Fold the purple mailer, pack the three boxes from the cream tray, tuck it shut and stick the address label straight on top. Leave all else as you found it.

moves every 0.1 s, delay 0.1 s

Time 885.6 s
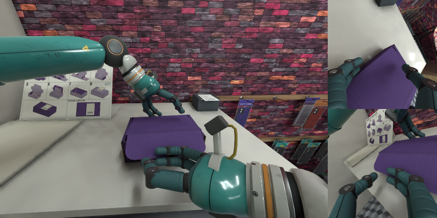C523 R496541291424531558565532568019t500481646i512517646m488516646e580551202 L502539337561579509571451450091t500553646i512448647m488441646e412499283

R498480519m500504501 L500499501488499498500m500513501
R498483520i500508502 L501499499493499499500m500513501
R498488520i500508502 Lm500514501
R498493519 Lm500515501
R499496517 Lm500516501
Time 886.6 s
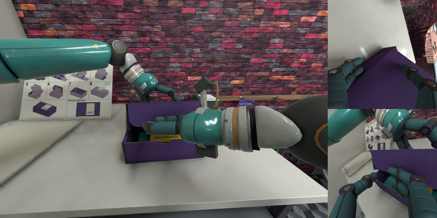C523 R495533305424530558565532569022t500481646i512520647m488519647e578549217 L502539338563578498570442458087t500553646i512448647m488450647e415499284

hold
R499499502499499500500i500503501 Lm500510500
R500497503492499499500 L502500498501500502500
R501494503485499498500 L502500498502501503500m500509500
R500492502480500497500i500503500e490493529 L502500498502500502500m500508500
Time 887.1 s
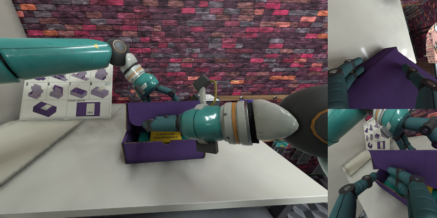C523 R495532305424537553565538566021t500481646i512519647m488518647e578548222 L502539338561579499571445456087t500553646i512448647m488451647e415498285

R500493501477501497500i500503500e488492532 L502500498502500501500
R500495499477502496500i500503500 L501500498503500501500m500507500
R500498499479503495500i500503501 L501500497504500501500m500506500
R499500498481503495500i500503501 L502501496506500501500
R500504497484502496500 L502502495508500501500t500500499m500504500
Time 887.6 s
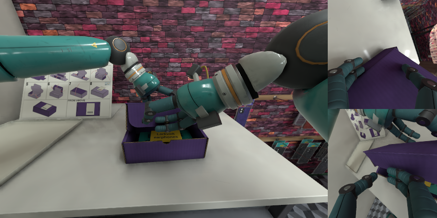C523 R495531304429560537570556544021t500481646i512518646m488518647e573543237 L503539337560580505572449452086t500553646i512448647m488452647e413498284

R500508496490501497500i500503501 L502502494509500502500
R500511495496500499500 L502502494509500502500m500503500
R500513494 L502503495510501502500m500502501
R501512494e500506488 L501503495511502502500m500502500
R501510494e499506489 L501504496510502503500m500501500
